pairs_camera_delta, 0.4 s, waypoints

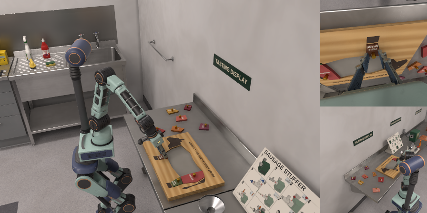R 18 277 1674, 33 68 65, -49 -46 74, 34. Base. Camera 1142, -2 -86 -50

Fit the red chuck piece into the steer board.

position x=+0 y=-17 z=-6 rotation rx=+0.0 ry=-0.3 rz=-0.1 | base forward=+0 left=+0 turn_left=+0.0
